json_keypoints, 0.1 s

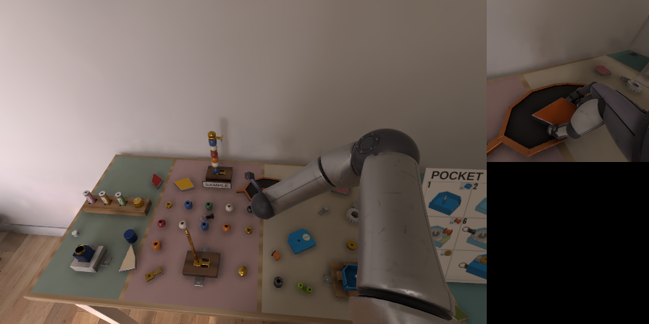R 530 -290 19, 57 6 -82, 3 -100 -6, 35, tips 13 6 105, 13 70 105, 5 38 52, -9 37 47. Base. Head -22 46. Camera 126 -32 655, 65 -26 -72, -37 -93 0
{"arm": {"points": [461.4, -297.6, 117.7, 528.9, -262.5, 20.9, 530.6, -317.6, 17.8], "thumb": [13.1, 6.2, 104.6], "index": [12.8, 70.1, 105.5], "middle": [5.2, 38.1, 52.4], "ring": [-8.6, 36.6, 47.2]}, "base": [0.0, 0.0, 0.000], "head": [-0.379, 0.798]}

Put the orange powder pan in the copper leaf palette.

{"arm": {"points": [461.3, -297.6, 117.9, 528.8, -262.0, 21.1, 530.5, -318.1, 18.0], "thumb": [13.1, 4.7, 104.6], "index": [12.7, 71.6, 105.5], "middle": [5.2, 38.1, 52.3]}, "base": [0.1, 0.0, 0.000]}
